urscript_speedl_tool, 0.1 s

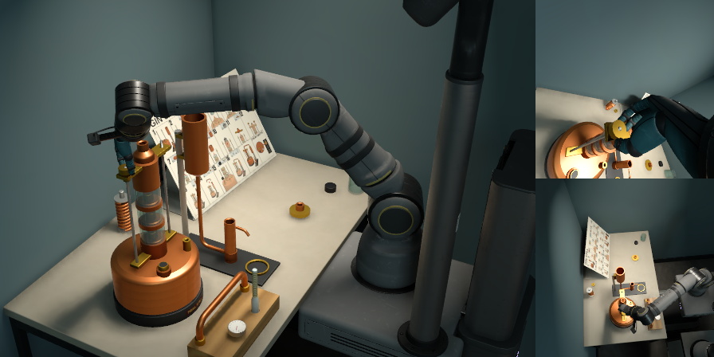R -282 713 1195, -1 100 0, -34 0 94, 20, tips 6 25 103, 19 59 106, 3 55 104. Base. Camera 1841, 0 53 85, 100 0 0

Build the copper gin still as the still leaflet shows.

speedl(in_tool([0.003, -0.001, -0.098, -0.03, 0.01, -0.35]), a=5)
rq_move(182)
set_thumb([0.000, 0.000, 0.000])
set_index([0.001, 0.018, 0.000])
set_middle([-0.001, 0.024, 0.002])
set_base([0.000, 0.000, 0.00])
